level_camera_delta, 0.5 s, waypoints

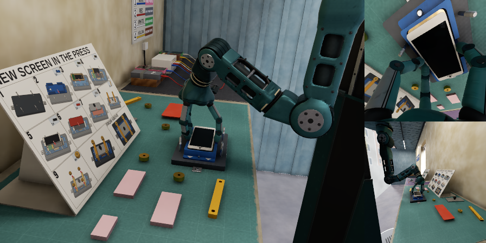R 45 362 815, -7 100 -6, 36 -4 -93, 47, tips 0 -11 152, 63 36 152, -10 6 154. Base. Camera 408, 2 37 93, 100 -5 0

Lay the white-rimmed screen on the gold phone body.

R500508500500500500485t500500500i495497501m502499498 B500500500
